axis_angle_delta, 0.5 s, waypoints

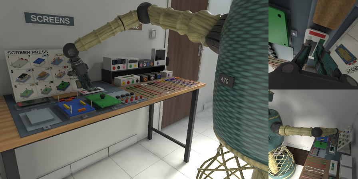R 669 -655 54, -30 -22 -93, 59 -81 0, 17. Base. Camera 487 412 349, -10 -95 -29, -99 10 3

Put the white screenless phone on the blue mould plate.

position: 0.0 0.0 -0.6; gripper: 5.9
base: 0.0 0.0 0.0
